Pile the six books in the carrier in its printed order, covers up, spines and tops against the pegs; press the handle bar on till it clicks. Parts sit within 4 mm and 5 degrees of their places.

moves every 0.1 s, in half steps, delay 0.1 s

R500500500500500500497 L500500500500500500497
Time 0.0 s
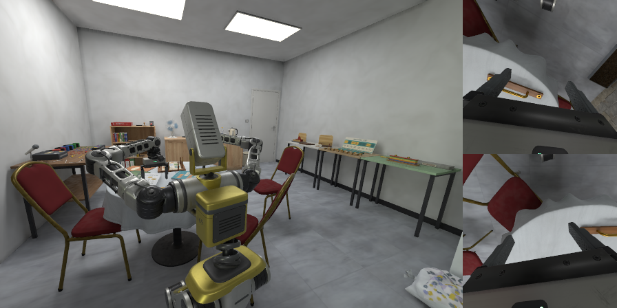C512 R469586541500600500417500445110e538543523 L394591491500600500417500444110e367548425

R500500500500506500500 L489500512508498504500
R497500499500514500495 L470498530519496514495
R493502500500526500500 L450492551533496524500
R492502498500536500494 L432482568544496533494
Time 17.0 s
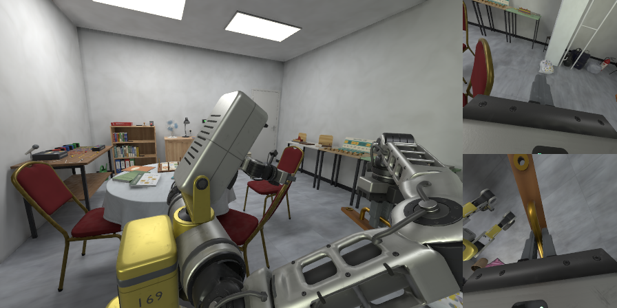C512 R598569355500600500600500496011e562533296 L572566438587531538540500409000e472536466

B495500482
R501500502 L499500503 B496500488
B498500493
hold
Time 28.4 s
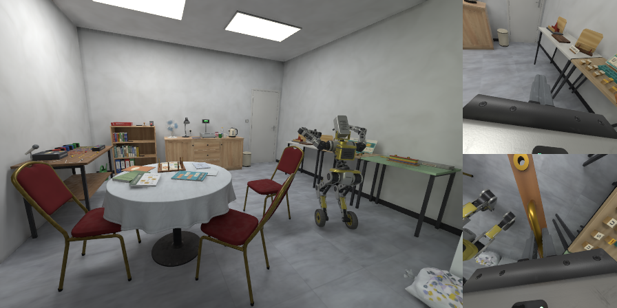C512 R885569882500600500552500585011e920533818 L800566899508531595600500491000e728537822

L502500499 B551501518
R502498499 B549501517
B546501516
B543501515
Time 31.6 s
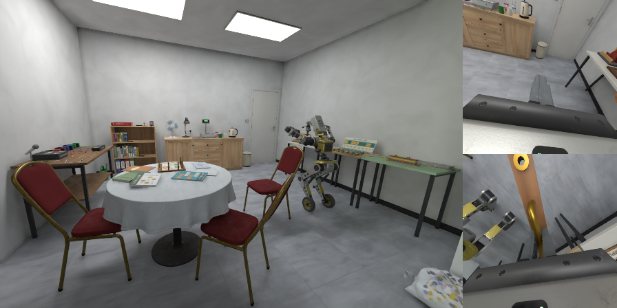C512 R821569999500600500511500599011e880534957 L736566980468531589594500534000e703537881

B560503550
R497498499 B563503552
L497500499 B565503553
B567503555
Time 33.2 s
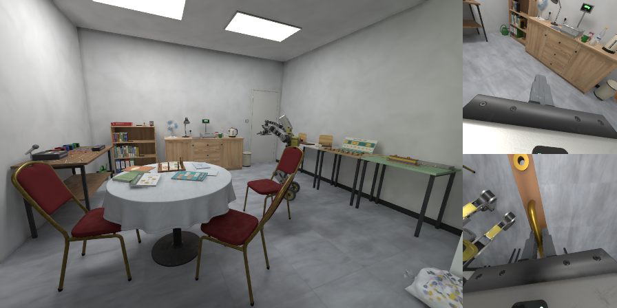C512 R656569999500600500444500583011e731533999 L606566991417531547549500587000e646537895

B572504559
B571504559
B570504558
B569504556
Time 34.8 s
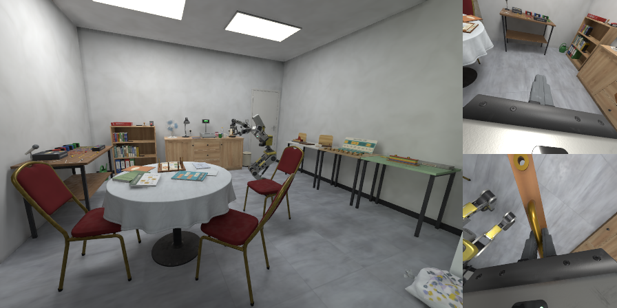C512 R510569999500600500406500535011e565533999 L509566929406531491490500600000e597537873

B534501527
B530501524
B526500522
B522500519
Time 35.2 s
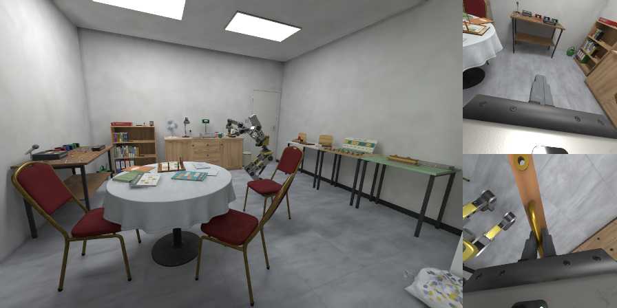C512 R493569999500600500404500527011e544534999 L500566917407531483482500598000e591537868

R501498502 B518500515
B514500511
B510500508
R501498502 B506500505
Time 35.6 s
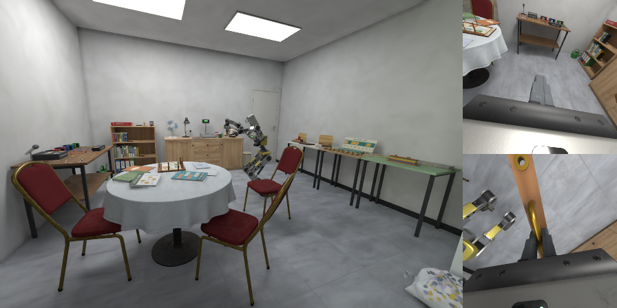C512 R485569997500600500403500523011e532534999 L495566910407531479478500598000e589537865

B503500503
B506500504
L498500501 B515500509
B527501517
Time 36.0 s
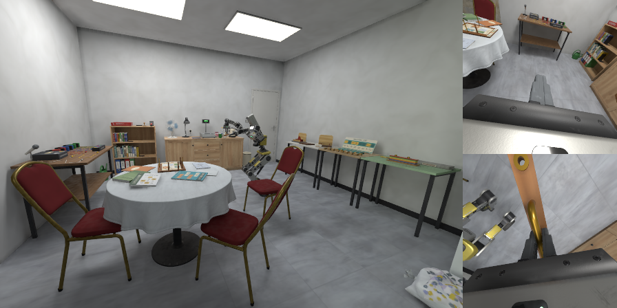C512 R483569994500600500402500522011e529534999 L494566908408531478476500597000e588537864

L497502499 B538501524
R498500497 B547501529
L499500498 B554501533
B560502537
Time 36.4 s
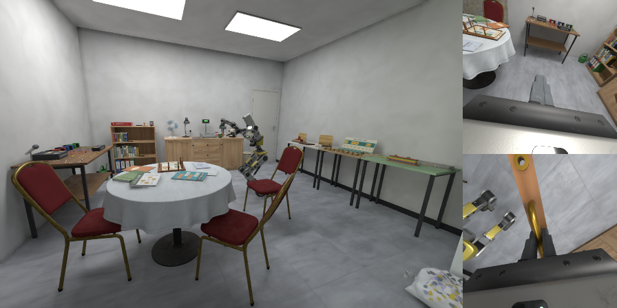C512 R464569979500600500401500514011e510534999 L483566895410531471469500595000e581537858

L501502497 B564503539
B565503541
B565502541
B563502539
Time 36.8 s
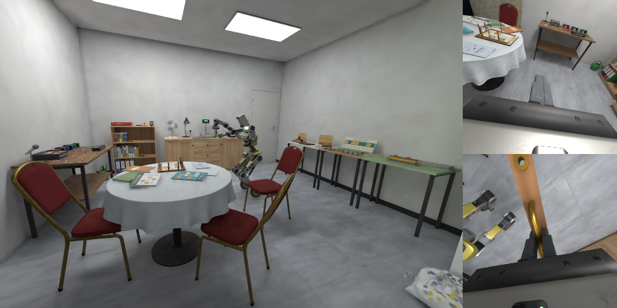C512 R438569952500600500400500502011e477534999 L467566870414531460458500591000e569537847

B558502536
B552502533
R503498501 B545501529
B537501523
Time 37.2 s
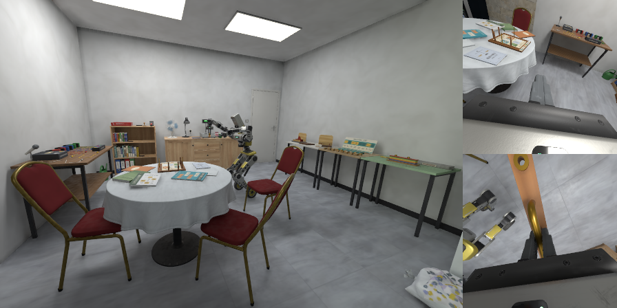C512 R418569926500600500400500491011e449534992 L455566848419531451448500585000e559537835

L501498502 B526501516
R502498503 L499498503 B515500510
hold
hold
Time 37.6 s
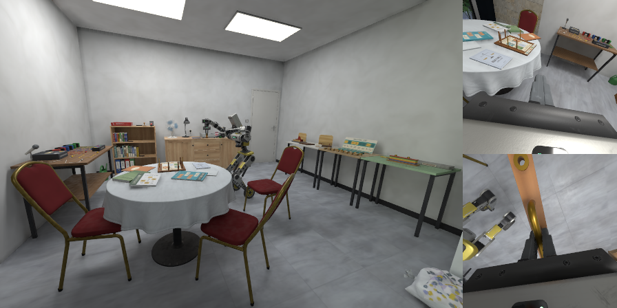C512 R411569915500600501401500487011e436534980 L451566838421532447444500583000e555537829

hold
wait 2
R500498500
hold
hold
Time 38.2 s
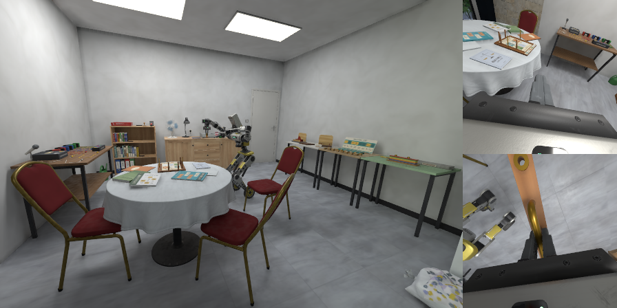C512 R411569915500600500401500487011e436534980 L452566839421531447444500583000e555537829

hold
B505500504
B515500513
B529501524
R498502497 B542501534
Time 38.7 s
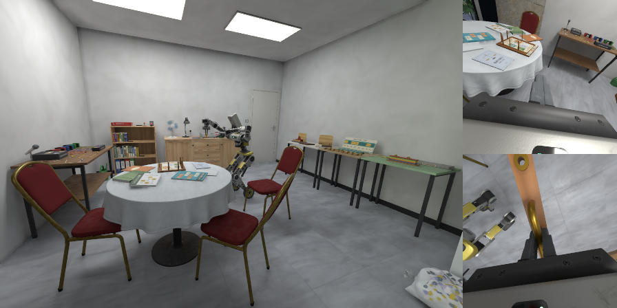C512 R409569910500600500401500484011e433534977 L451566834423531445442500582000e555537828

L499502496 B551502542
B557502548
R501498497 B561503550
B560503550
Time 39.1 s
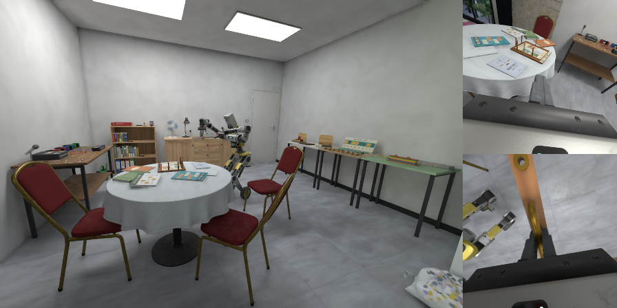C512 R396569878500600500404500471011e413534951 L449566809431531435432500573000e552537818

B556503547
B549502541
B539501533
B527501523
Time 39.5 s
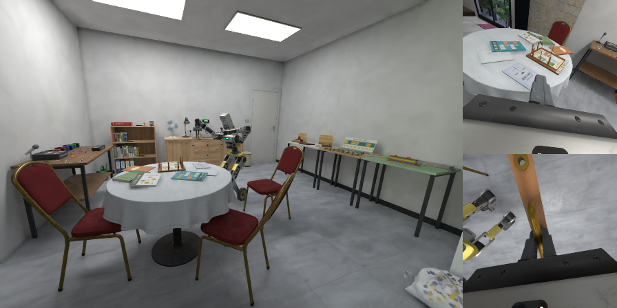C512 R388569844500600501409500458011e395534917 L449566783440532426422500563000e551537805

B513500511
R501498504 L501498504 B506500503
B509500503
B519500506
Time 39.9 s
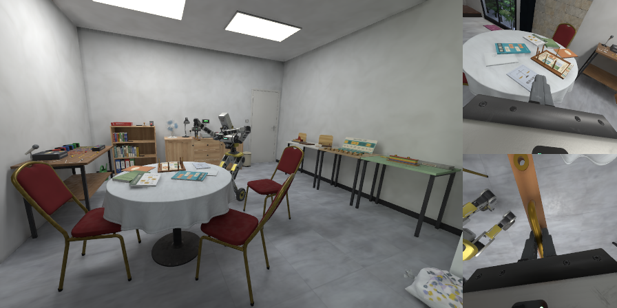C512 R387569836500600500410500455011e389534906 L450566777442531424420500561000e551537801

B530500509
B540500511
B548501514
B555501516
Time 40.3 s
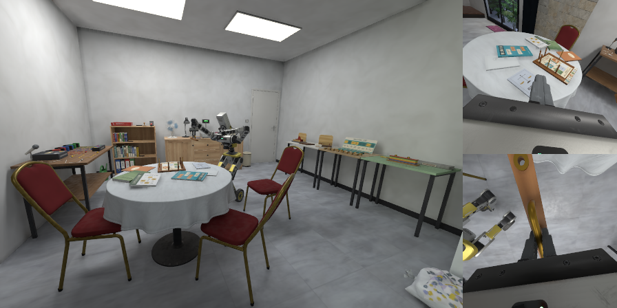C512 R380569822500600500412500453011e382534894 L445566764445531423419500558000e546537793

B560501518
B564501519
B566501520
R502498499 B567501520
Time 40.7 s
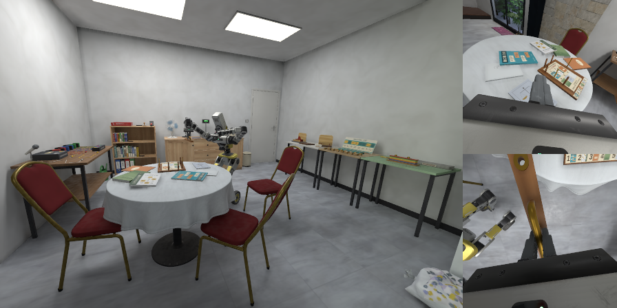C512 R369569793500600500415500448011e368534866 L437566739449531420415500553000e537537775

B566501520
L502500499 B564501519
B560501518
L500500500 B555501517
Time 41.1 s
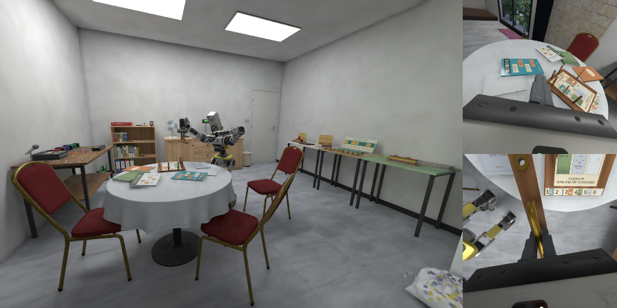C512 R360569761500600500418500443011e354534834 L431566712454531417412500548000e528537753

R499498503 B549501515
B542501513
B533501510
B523500507
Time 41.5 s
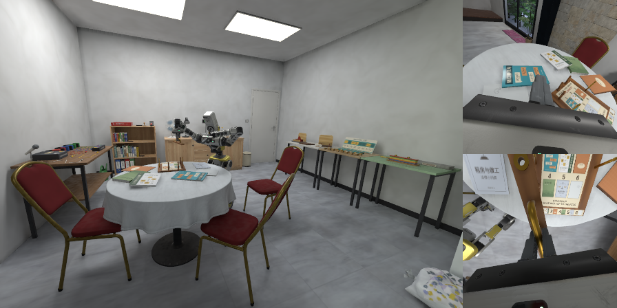C512 R354569739500600500421500439011e344534809 L427566692458532415410500544000e522537737

R501498502 B514500504
hold
hold
hold
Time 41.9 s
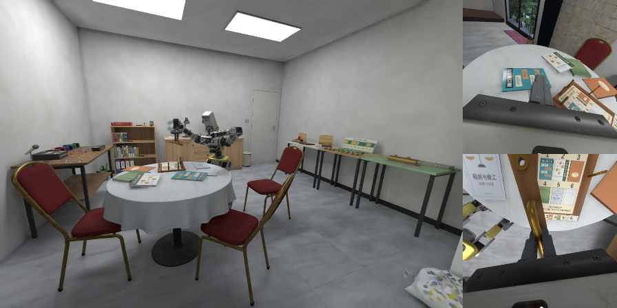C512 R353569733500600500421500438011e342534801 L427566687459532414410500543000e521537731

hold
hold
hold
R515500494500506500500
R534502486500512500500
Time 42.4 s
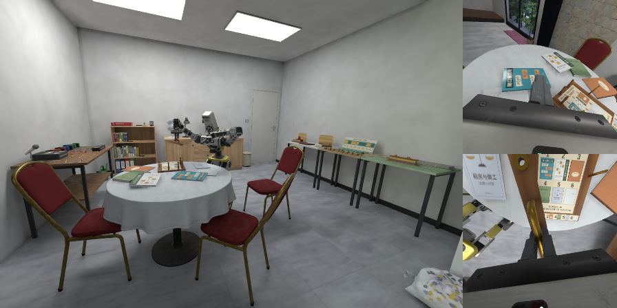C512 R353569733500600500421500438011e342534802 L427566687459531414410500543000e521537732

R556508479498516501500
R572514475498522501500
R582526471500526500500
R582538468497526499500
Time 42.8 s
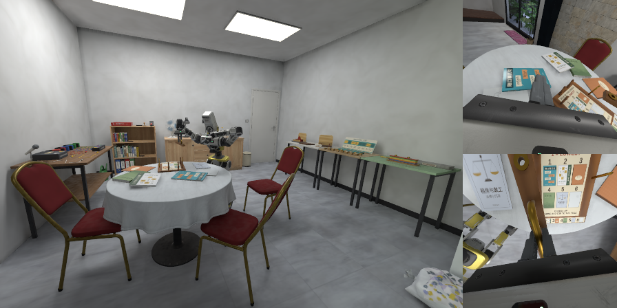C512 R364571729499600500414499449011e346532797 L427566687459531414410500543000e521537731

R576552473497524499500
R566564477500522500500e527506472
R548572482500516500500
R531570489498510501500
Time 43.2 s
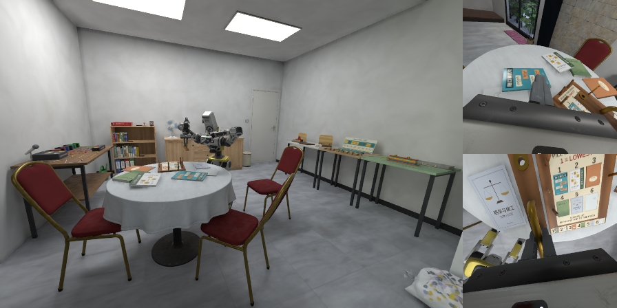C512 R381582723499600499406499466011e353533790 L427566687459531414410500543000e521537731

R514556495
R504538499
R500520500
hold
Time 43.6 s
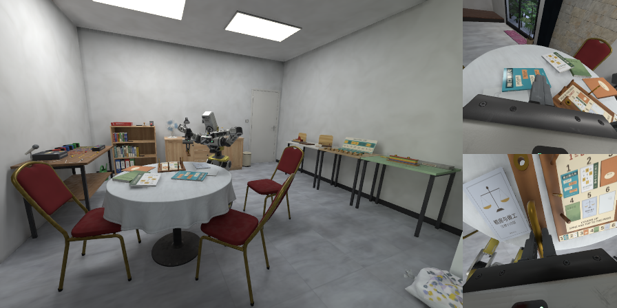C512 R385595722498600499405498470011e353537786 L427566687459531414410500543000e521537731

hold
hold
hold
R500518500502502499500
R500540500
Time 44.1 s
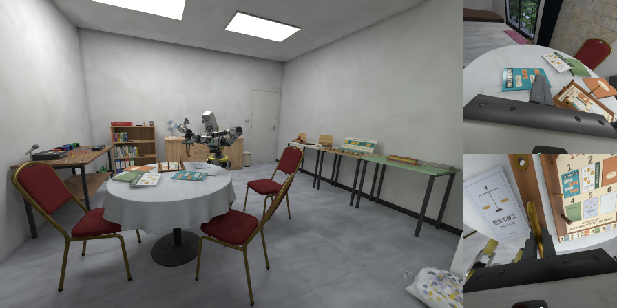C512 R385596722499600499405498470011e353537786 L427566687459531414410500543000e521537731

R500554500
R500558500
R500564500
R500564500
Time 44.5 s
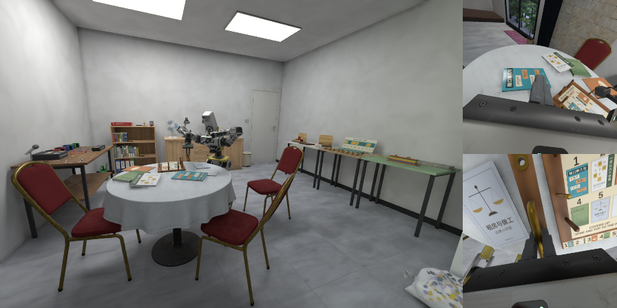C512 R385609722499600499404499471011e352542784 L427566687459531414410500543000e521537731

R500562500
R500562500
R500552500e500516493
R500538500
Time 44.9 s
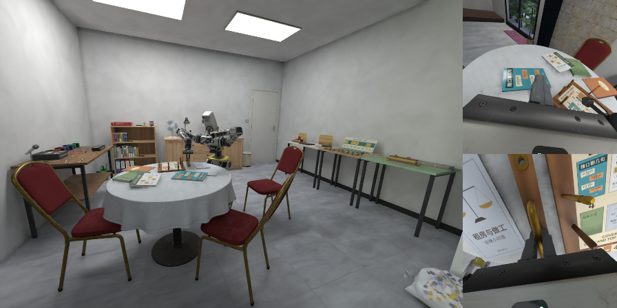C512 R385623721499600499404499471011e350548782 L427566687459531414410500543000e521537731

R501522502
R500512500500500500524
R500504500
hold
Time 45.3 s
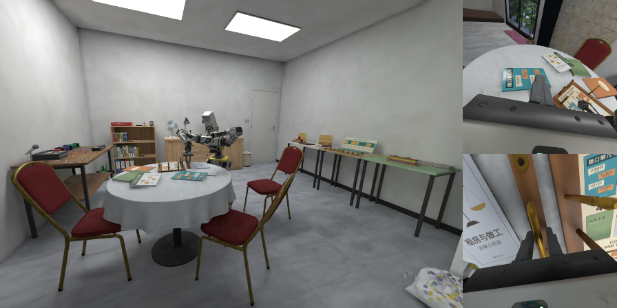C512 R385627721499600499404499471035e351550781 L427566687459531414410500543000e521537731

hold
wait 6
R500482500
R500462500
R500444500
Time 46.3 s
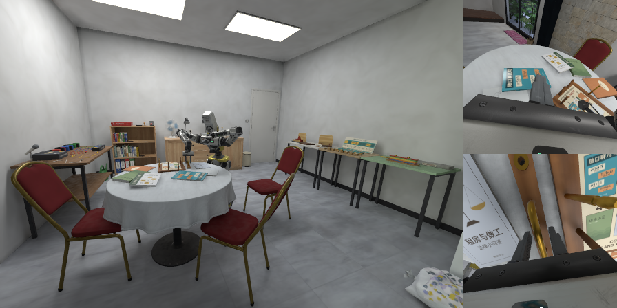C512 R385626722499600499404499471035e351549781 L427566687459531414410500543000e521537731

R501436502
R498436501497502499500 L501494497
R495438503494504499496 L499490491503500498500
R481424508486510500500 L495488475509500496500
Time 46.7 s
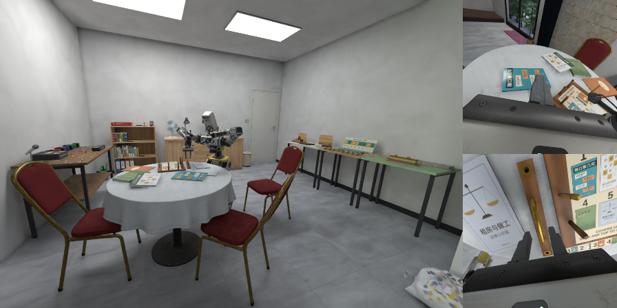C512 R385613722499600498404499471035e350544784 L427566687459531414410500543000e521537732

R464408515473518504490 L493488454514500493500
R447410522459526504500e459446596 L489500435521502488500
R438426526452532504493 L488512421527502486500
R431446527449534503500 L487526414529500485500
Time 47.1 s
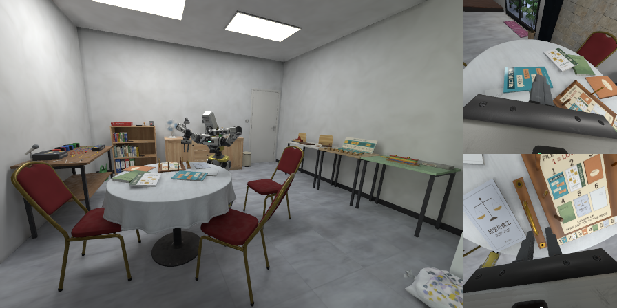C512 R378594725496598478401493485024e344534799 L425564677461543419410500544000e518536731

R430460528447534504493 L489540413530500484500e448508477
R431472530447534504500 L490556415530502484500e440518473
R432480532449534503500e460528590 L490572417529502485500e434532467
R437488528453530503500e457548573 L490592422525500488500
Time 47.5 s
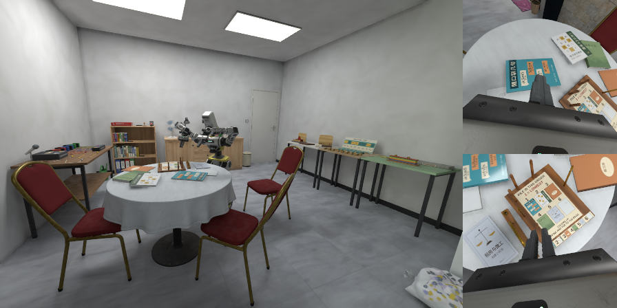C512 R363585731483581444402490515009e334531823 L423572659466565432411500545000e507538726

R442496525458528502491e460560554 L490604432524500489500
R454502522466524504500e470552537 L493614447519500489500
R465506516475518502500 L495620460513500491500
R478508510484512501500 L498618472508500494500
